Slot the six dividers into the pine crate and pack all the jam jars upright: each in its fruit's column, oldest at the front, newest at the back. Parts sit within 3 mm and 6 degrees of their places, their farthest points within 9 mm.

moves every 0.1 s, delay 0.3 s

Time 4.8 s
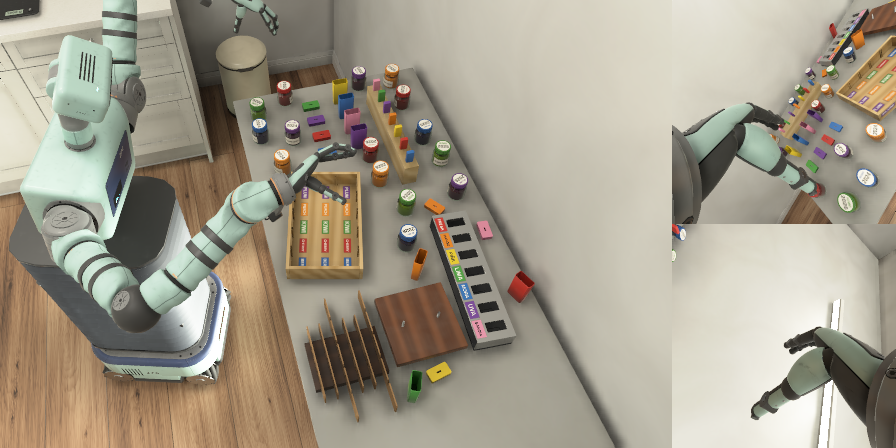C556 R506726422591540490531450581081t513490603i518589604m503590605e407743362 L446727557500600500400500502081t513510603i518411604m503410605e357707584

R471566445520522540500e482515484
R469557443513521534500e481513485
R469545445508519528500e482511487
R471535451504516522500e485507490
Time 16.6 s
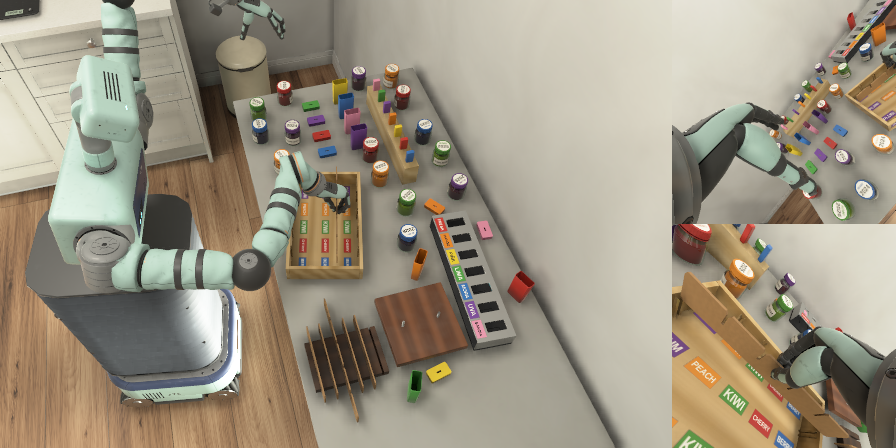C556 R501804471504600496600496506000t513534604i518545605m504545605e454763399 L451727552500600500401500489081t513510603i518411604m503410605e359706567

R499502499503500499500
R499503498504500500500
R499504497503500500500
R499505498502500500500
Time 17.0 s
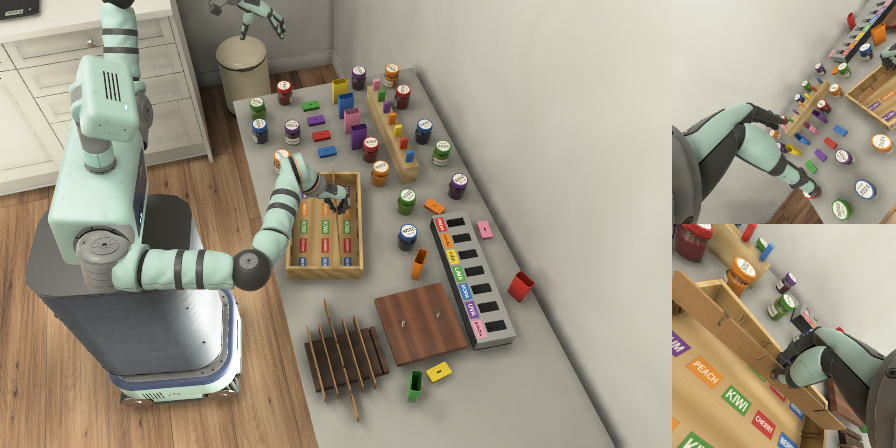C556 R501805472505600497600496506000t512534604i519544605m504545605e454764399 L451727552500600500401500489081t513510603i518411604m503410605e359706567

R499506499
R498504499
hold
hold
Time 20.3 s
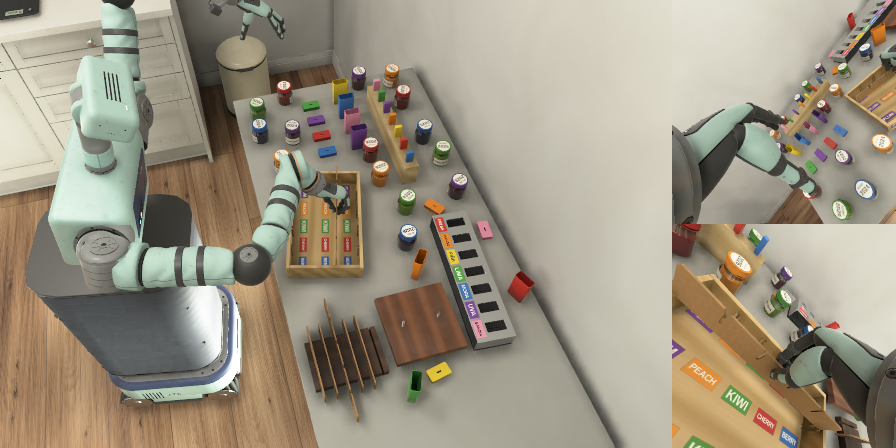C556 R501806472505600495600495499000t513534604i519544605m504545605e454763401 L451727552500600500401500489081t513510603i518411604m503410605e359706567

hold
R499500499
hold
hold
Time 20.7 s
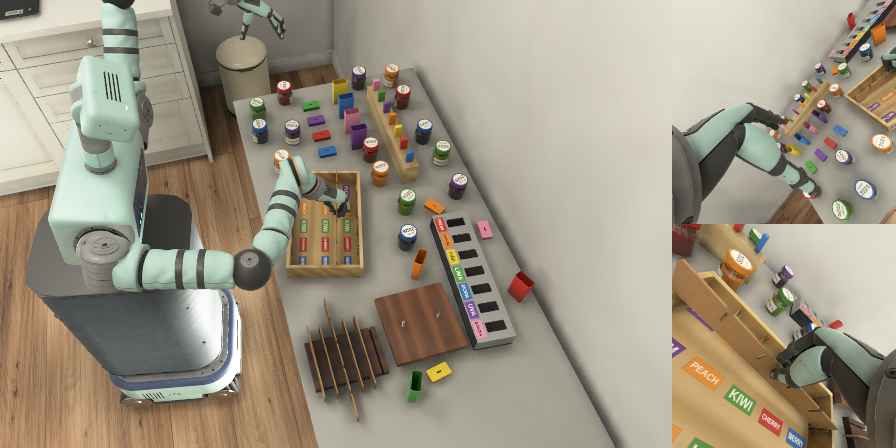C556 R501808472505600498600495499000t513534604i519544605m504545605e454764400 L451727552500600500401500489081t513510603i518411604m503410605e359706567

R499493499
R499487498
R499483498
R499480499
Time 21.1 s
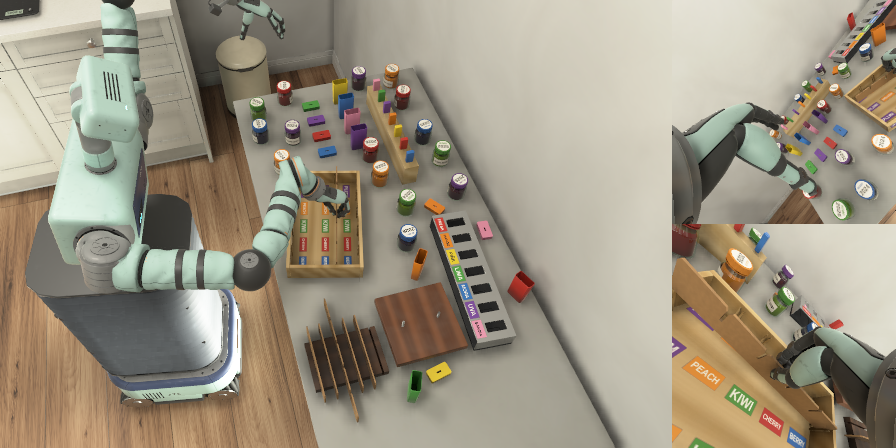C556 R501808472505600498600495499000t513534604i519544605m504545605e454764400 L451727552500600500401500489081t513510603i518411604m503410605e359706567

R498477499
R498476499
R499483499
hold
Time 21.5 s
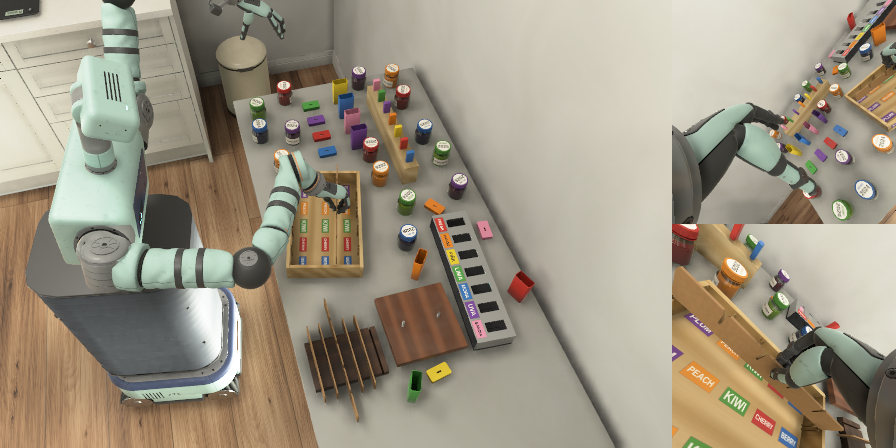C556 R501801471505600498600495499000t513534604i519544605m504545605e455760400 L451727552500600500401500489081t513510603i518411604m503410605e359706567

hold
hold
R499501500497499500500
R499504502494498500500
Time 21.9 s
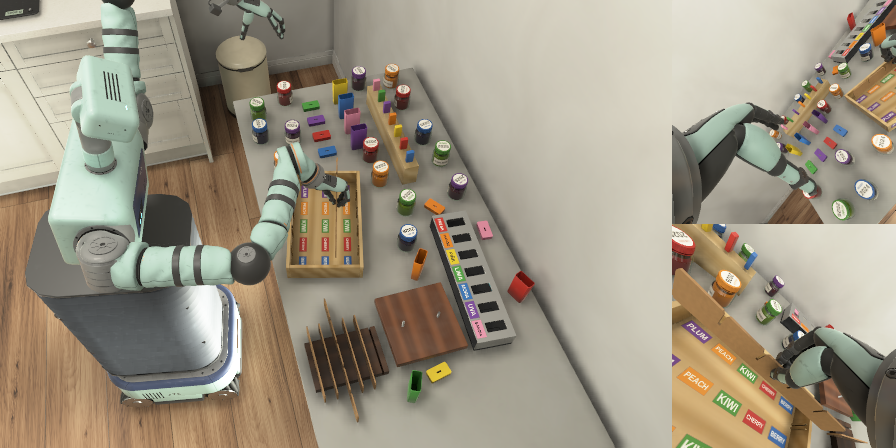C556 R501796471505600498600495499000t513534604i519544605m504545605e455758400 L451727552500600500401500489081t513510603i518411604m503410605e359706567

R499508501
R499512499499500500500
R499512498
R499510498
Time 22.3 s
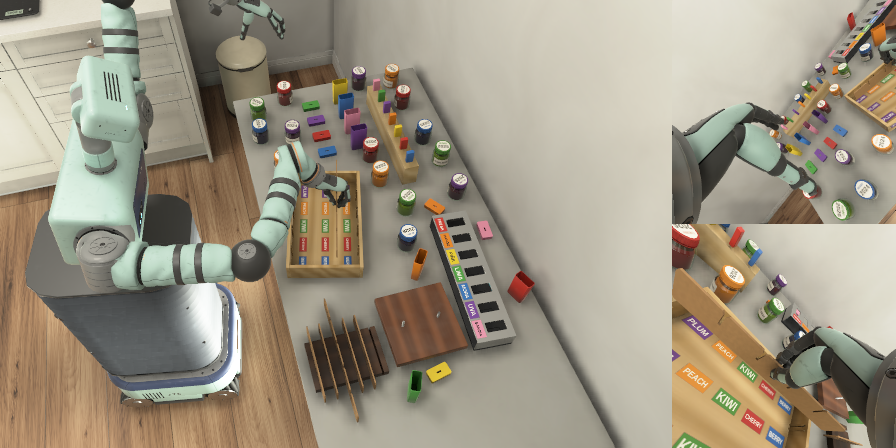C556 R501798472505600492600495501000t513534604i519544605m504545605e455758402 L451727552500600500401500489081t513510603i518411604m503410605e359706567

R499508499
R499505500
R498502501
hold
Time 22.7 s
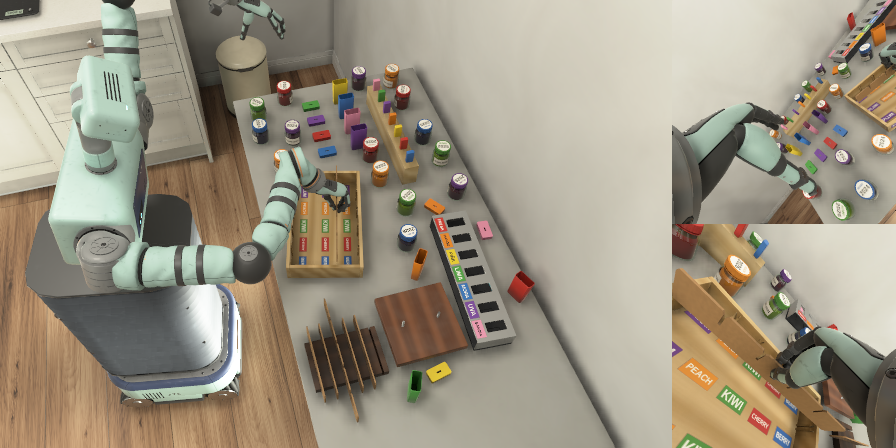C556 R501804472505600492600495501000t513534604i519544605m504545605e455761402 L451727552500600500401500489081t513510603i518411604m503410605e359706567

R499500499501500500500
R499502499503500500500
R499503498504500500500
R499504498503500500500
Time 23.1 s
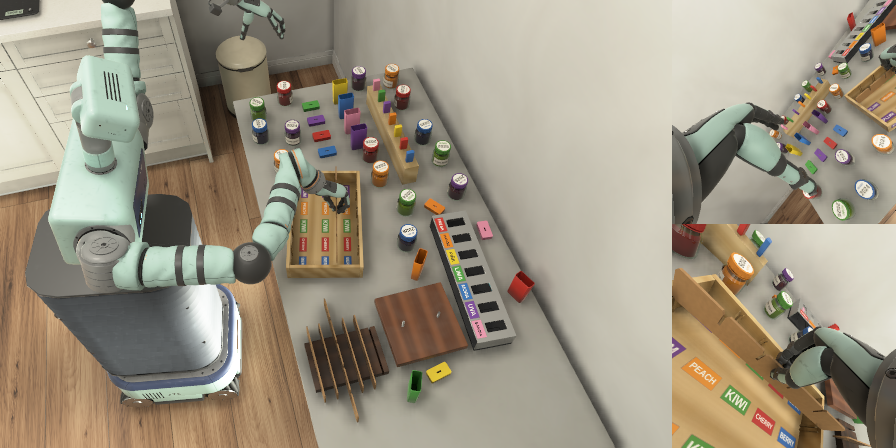C556 R501805472505600493600495501000t513534604i519544605m504545605e454762403 L451727552500600500401500489081t513510603i518411604m503410605e359706567

R499506498502500500500
R499506498
R499504499
hold
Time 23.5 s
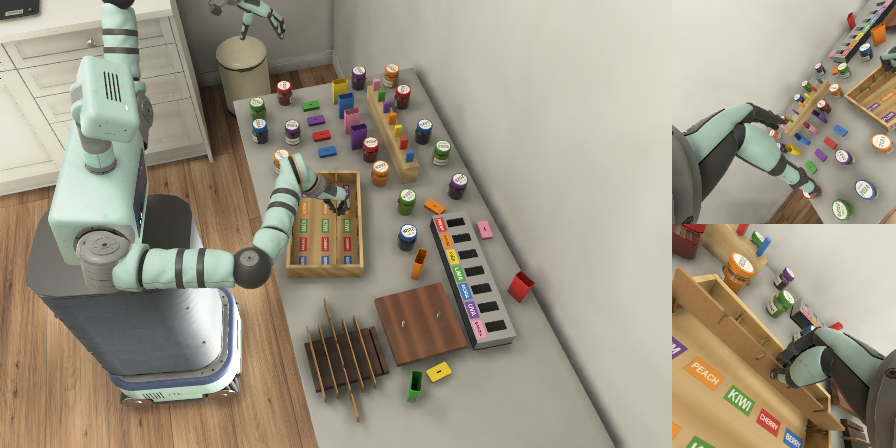C556 R501808472504600497600496501000t513534604i519544605m504545605e454764401 L451727552500600500401500489081t513510603i518411604m503410605e359706567

hold
hold
R499503499498500500500t504525488i497484492m500490495
R499508499497500499500t507536477i497476486m500486492
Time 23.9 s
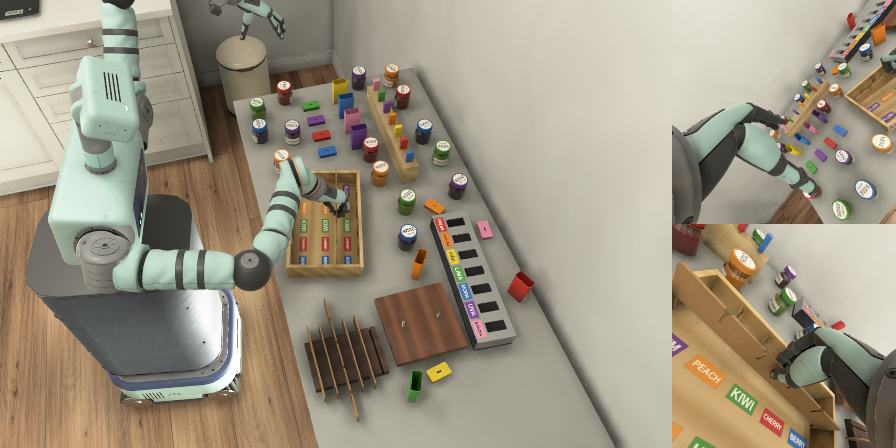C556 R501809472504600497600496501000t513534604i519544605m504545605e454765400 L451727552500600500401500489081t513510603i518411604m503410605e359706567

R499510499t507537475i496475485m501485491
R499510499
R499510498i497475484
R499508499
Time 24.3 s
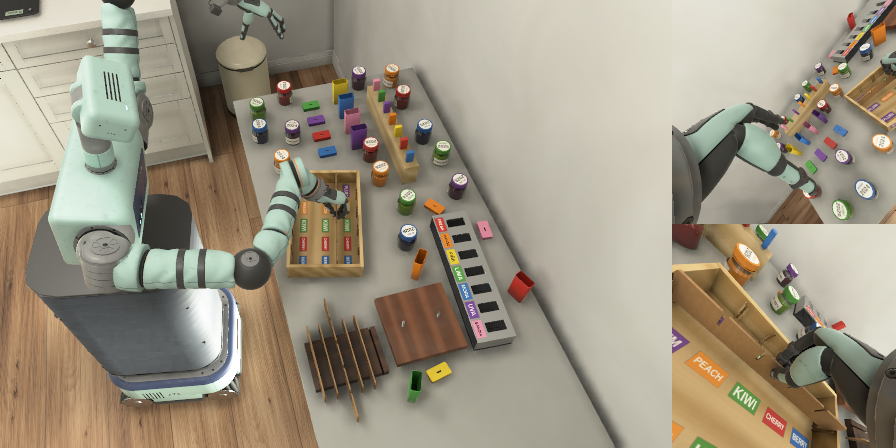C556 R501812472505600494600495501000t514535604i518544605m504545605e454767402 L451727552500600500401500489081t513510603i518411604m503410605e359706567

R499504499
R498502499
R499502499
hold
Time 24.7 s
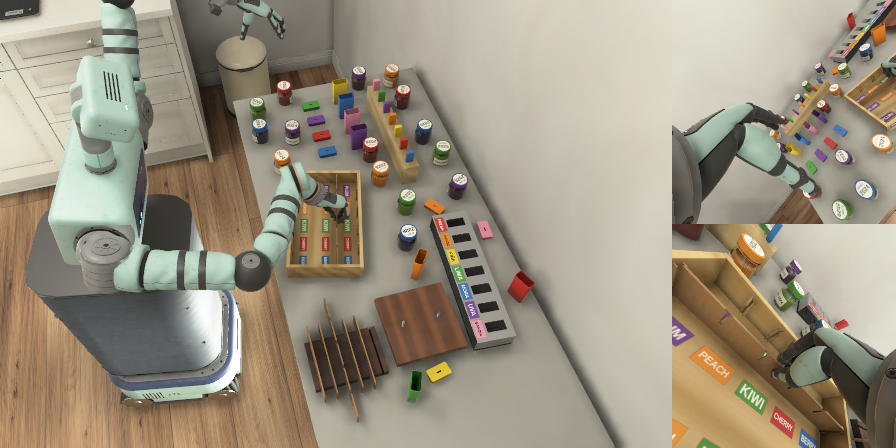C556 R501816472505600495600495501000t513535604i518544605m502544605e454769402 L451727552500600500401500489081t513510603i518411604m503410605e359706567

R499501499
R499499499
hold
hold
hold
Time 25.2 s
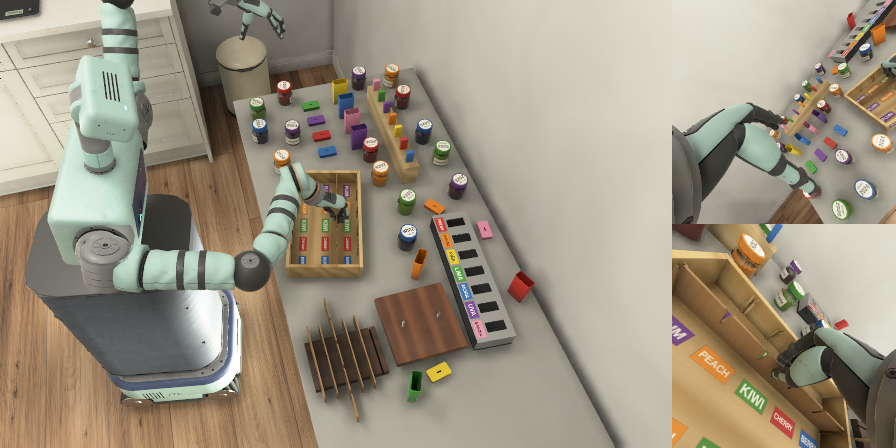C556 R501816472505600495600495501000t513535604i518544605m502544605e454769402 L451727552500600500401500489081t513510603i518411604m503410605e359706567

Rt503521490i499486493m502492496
Rt500499500i500499500m500499500
Ri501501500m500501500
Rt501499500i503502500m499502500
Rt501499500i501502500m499502500
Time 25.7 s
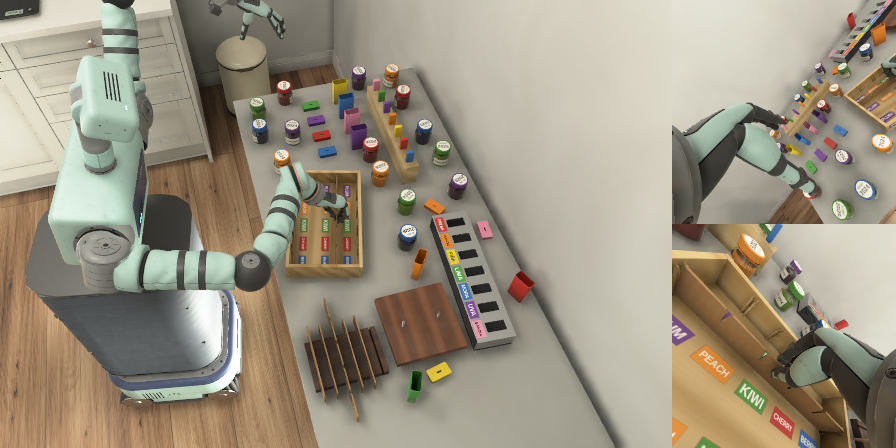C556 R501815472505600495600495501000t512535604i515544605m503545605e454769402 L451727552500600500401500489081t513510603i518411604m503410605e359706567

Rt501498500i500503500m499503500
Rt500491500i500509500m500508500
Rt500490500i500510500m501509500
hold
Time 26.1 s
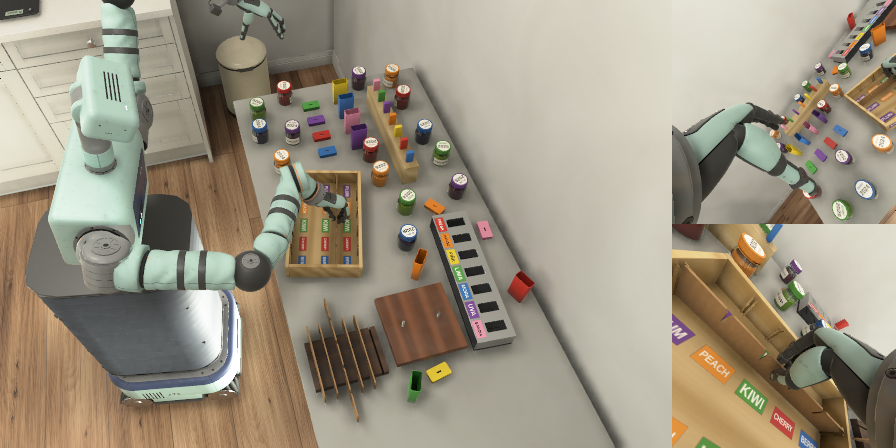C556 R501816472505600495600495501003t513532604i518547605m502547605e454769402 L451727552500600500401500489081t513510603i518411604m503410605e359706567

Rt500496500m501504500
Ri500501500
Rm501501500
hold
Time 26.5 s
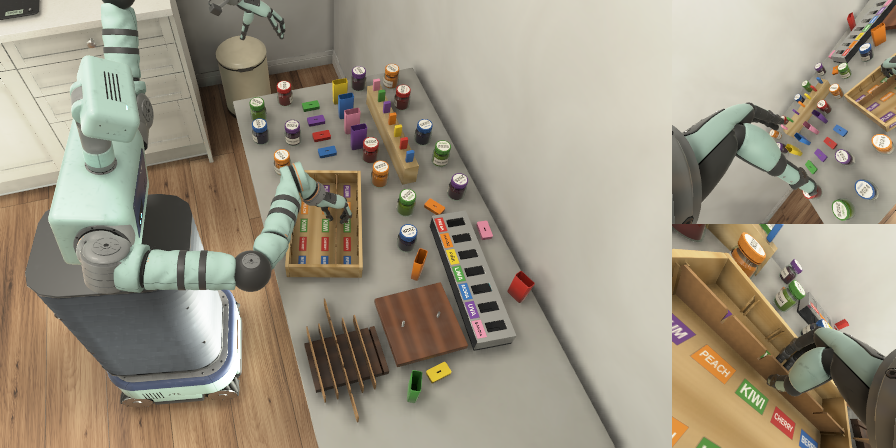C556 R501816472505600495600495501021t513523604i518556605m502556605e454769402 L451727552500600500401500489081t513510603i518411604m503410605e359706567

hold
R499494499
R499486499
R499475498500499500500
R499463496500498500500e502478496
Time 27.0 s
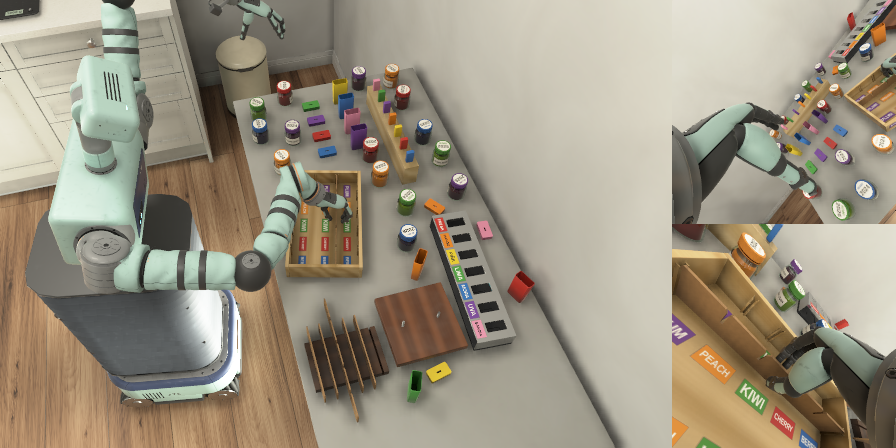C556 R501815472505600495600495501023t513522604i518557605m503557605e454768402 L451727552500600500401500489081t513510603i518411604m503410605e359706567

R499458487501498501500
R499461473501497501500
R500471460500496501500
R500484451500496501500
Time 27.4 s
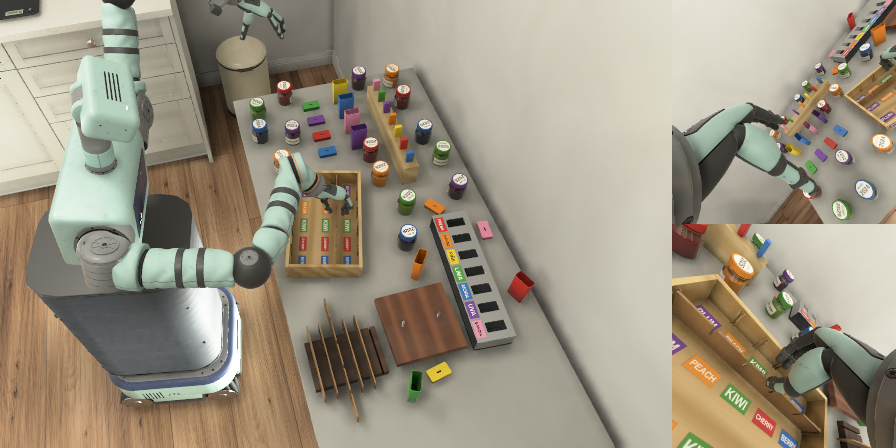C556 R501801470505600495600495503023t513522604i518557605m503557605e455760398 L451727552500600500401500489081t513510603i518411604m503410605e359706567

R500494447501497501500
R500498446501497501500
R500499446500497501500
R500499447500497501500
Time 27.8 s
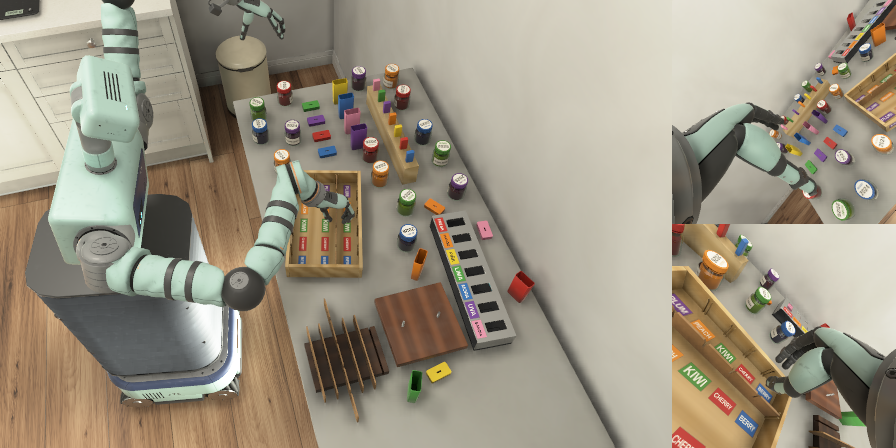C556 R502793450504600497600496509023t513522604i518557605m503557605e452757378 L451727552500600500401500489081t513510603i518411604m503410605e359706567

R500499447500496501500
R500499447500496501500
R501499447501497501500
R501498447501497501500
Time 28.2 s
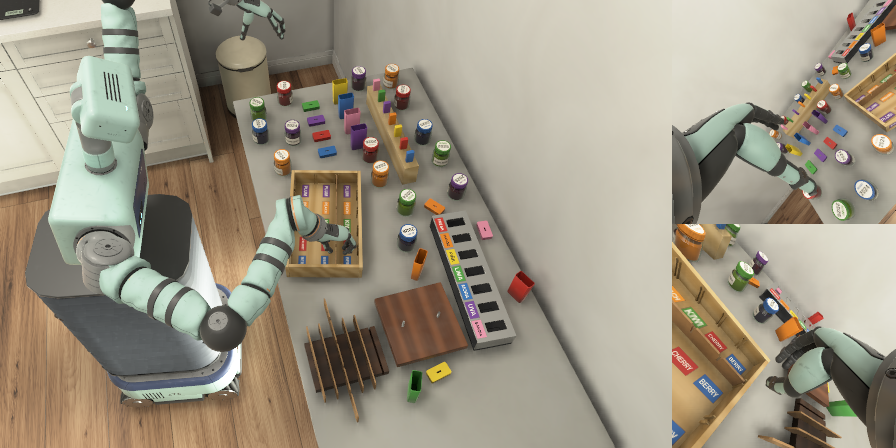C556 R502793427503600497599497515023t513522604i518557605m503557605e443758358 L451727552500600500401500489081t513510603i518411604m503410605e359706567

R500498447500496501500
R500499447500496501500
R500500448500497501500
R500501448500497501500
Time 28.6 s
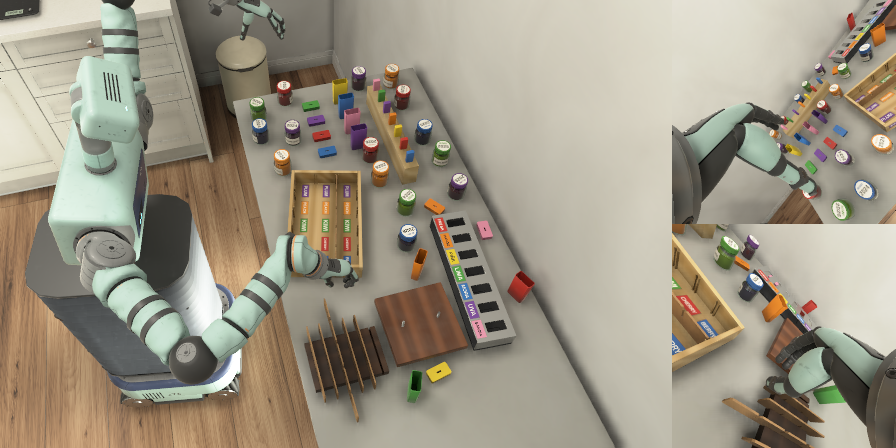C556 R503793403502600499598498520023t513522604i518557605m503557605e431757343 L451727552500600500401500489081t513510603i518411604m503410605e359706567

R500509452500497501500
R500523459501496501500
R499531471
R499530485500498500500
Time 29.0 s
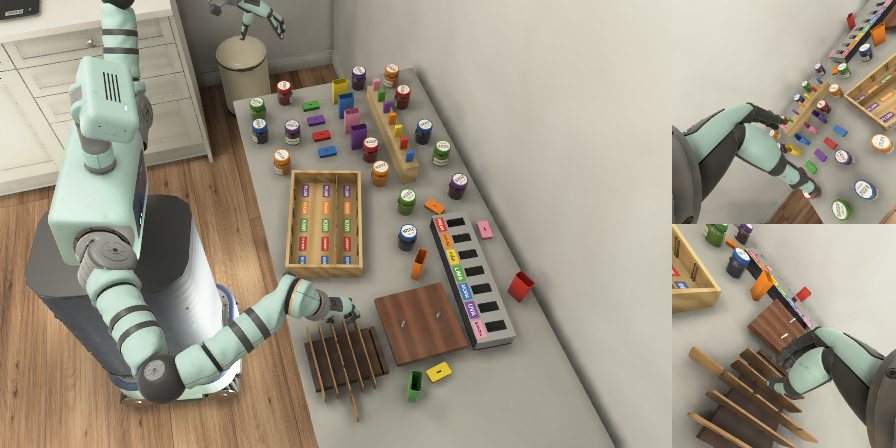C556 R504795381501600499597500525023t513522604i518557605m503557605e420755335 L451727552500600500401500489081t513510603i518411604m503410605e359706567

R499521495
R499509500
hold
hold
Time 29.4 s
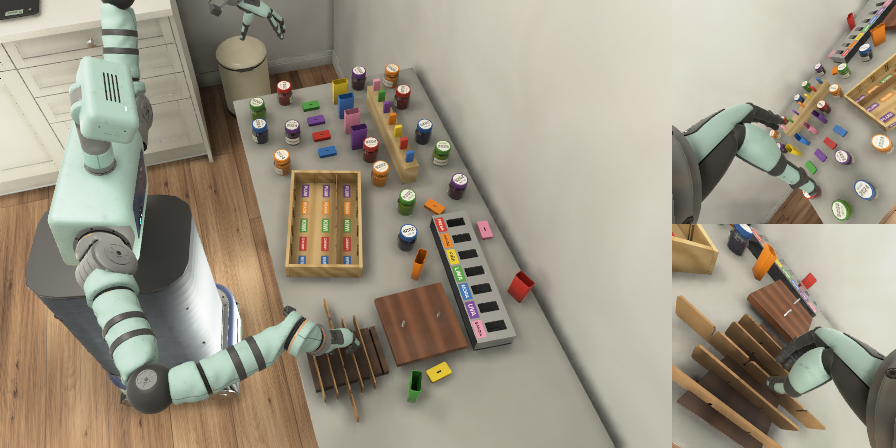C556 R505808373500600501596500529023t513522604i518557605m503557605e416759333 L451727552500600500401500489081t513510603i518411604m503410605e359706567

hold
hold
hold
R499498502
hold
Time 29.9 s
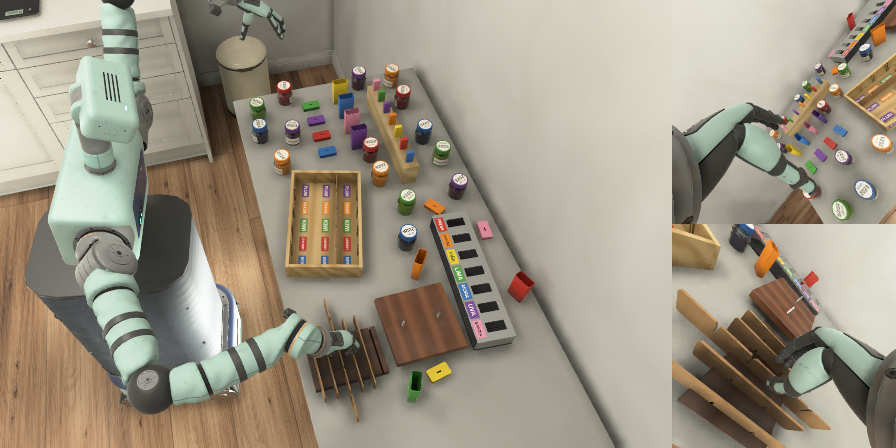C556 R505809373500600500596500529023t513522604i518557605m503557605e417759333 L451727552500600500401500489081t513510603i518411604m503410605e359706567

hold
hold
R499506500t500505500i500496500m500495500
R499514500
R499515500i500496500m500495500
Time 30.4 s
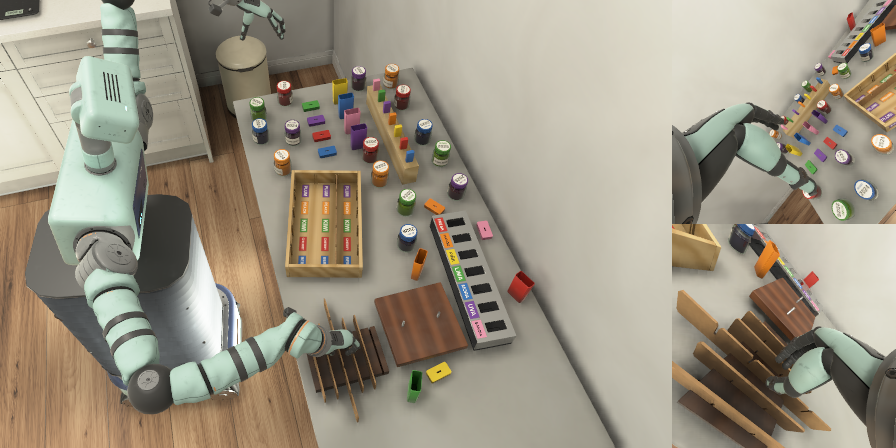C556 R505809373500600500596500529023t513522604i518557605m503557605e417759333 L451727552500600500401500489081t513510603i518411604m503410605e359706567

R499512500t500504500i500496500m500495500
R499507500t500503500i500496500m500495500
Rt500504500i500496500m500495500
Rt500504500i500495500m500495500
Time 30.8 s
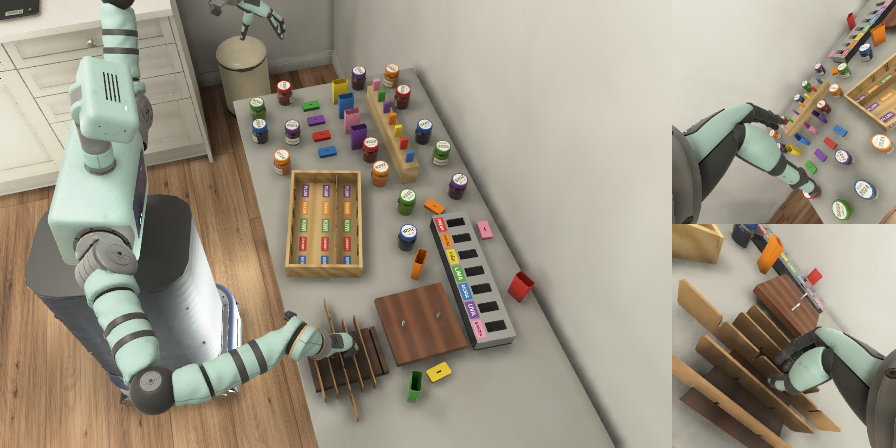C556 R505814373500600500596500529013t513526604i518553605m503552605e417762333 L451727552500600500401500489081t513510603i518411604m503410605e359706567

Rt500504500i500495500m500495500
Rt500504500i500495500m500495500
Rt500504500i500495500m500499499
Rt500503499i500498499m500498499
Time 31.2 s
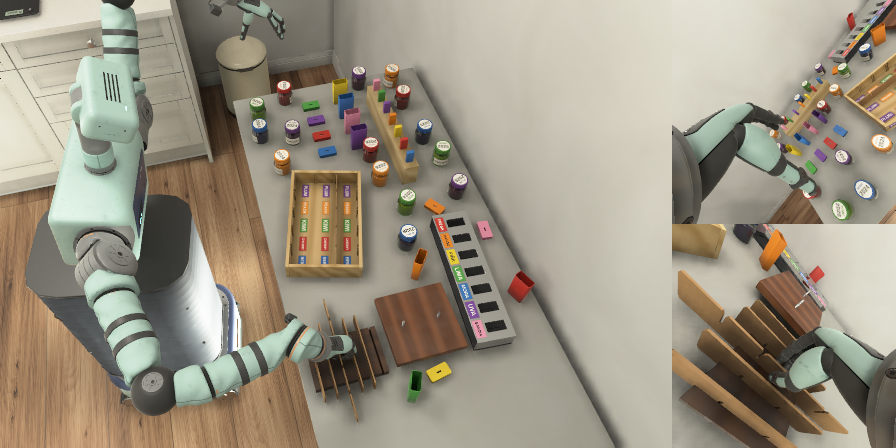C556 R505816373500600500596500529004t513531604i518548605m503546606e417762333 L451727552500600500401500489081t513510603i518411604m503410605e359706567

Rt501509496i499495497m500496497
Rt501515494i499491495m501493497
R499497500t501515494
R499491500i499491496
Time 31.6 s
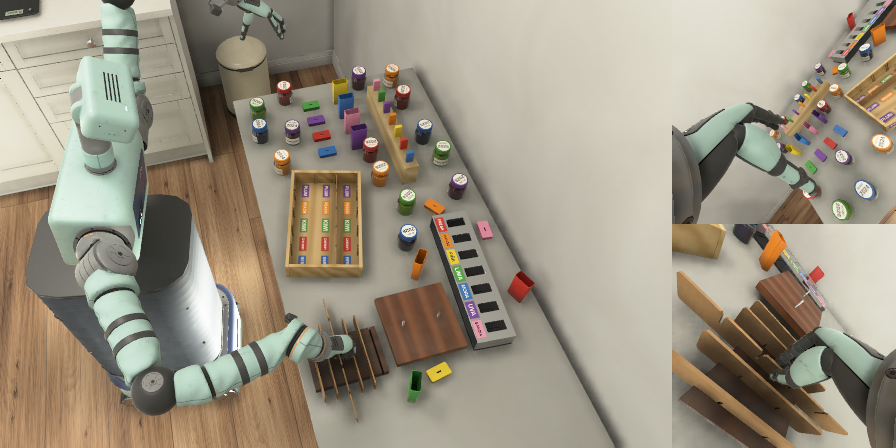C556 R505816373500600500596500529000t513532605i518545606m503545606e417762333 L451727552500600500401500489081t513510603i518411604m503410605e359706567

R499484500
R498477501
R498469501
R499458501
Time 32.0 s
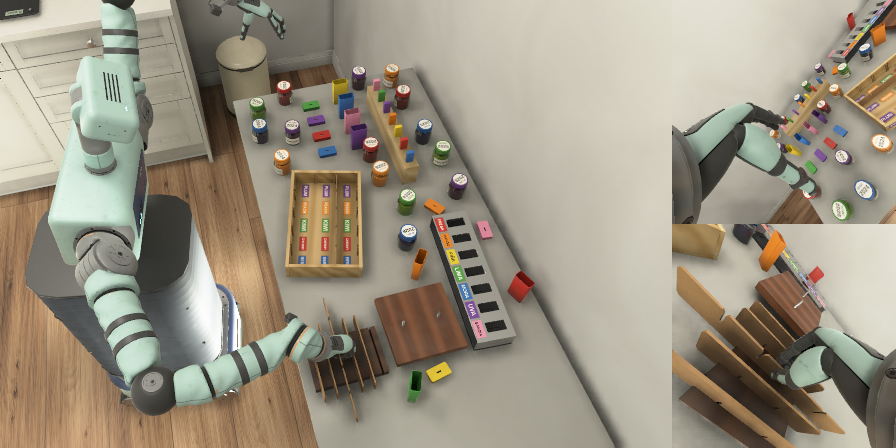C556 R505814373500600500596500529000t513533604i518544605m504544606e417761333 L451727552500600500401500489081t513510603i518411604m503410605e359706567

R499450503499501500500
R497452513499503500500
R494459526500504500500
R492474539500503500500
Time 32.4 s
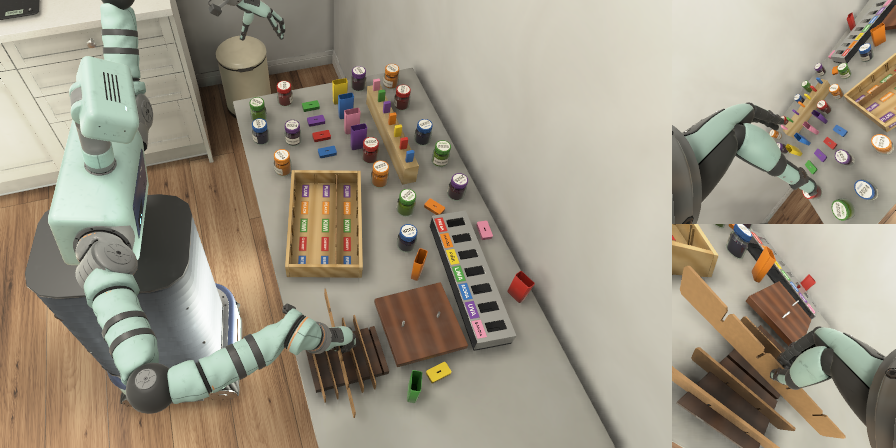C556 R505799373500600500596500528000t513533604i517544605m504544606e417755333 L451727552500600500401500489081t513510603i518411604m503410605e359706567

R491489549499503500500
R490497553499504500500
R490498554500503500500
R490498553500503500500
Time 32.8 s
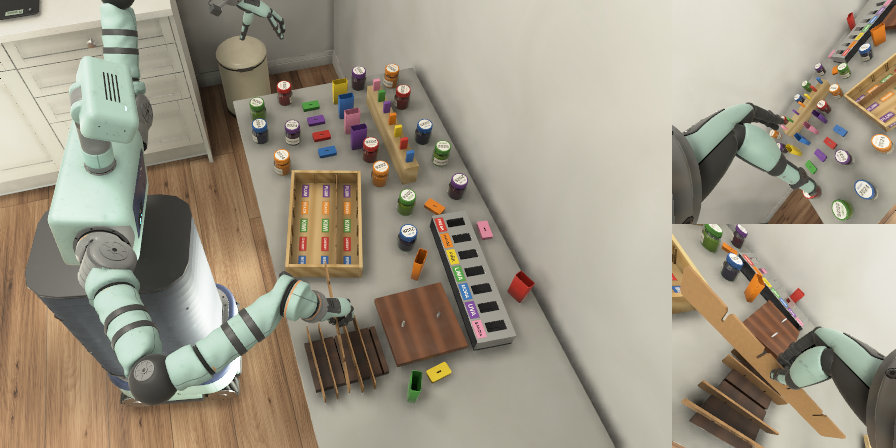C556 R502785387500600499597500523000t513533604i517544605m504544606e423752337 L451727552500600500401500489081t513510603i518411604m503410605e359706567

R489499553500503500500
R489499553500503500500
R489498553500503500500
R490498553499504500500
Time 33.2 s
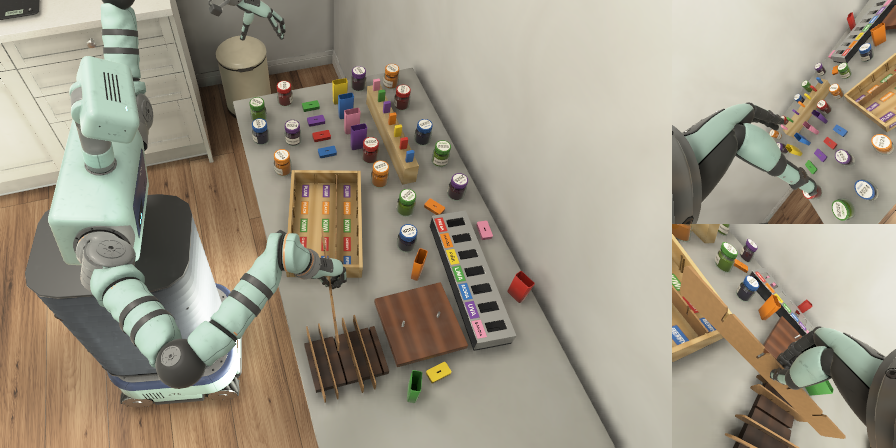C556 R497784410500600498598500518000t513533604i517544605m504544606e434752347 L451727552500600500401500489081t513510603i518411604m503410605e359706567

R490499553499504500500
R489499553500503500500
R489498552500503499500
R489498552500503499500
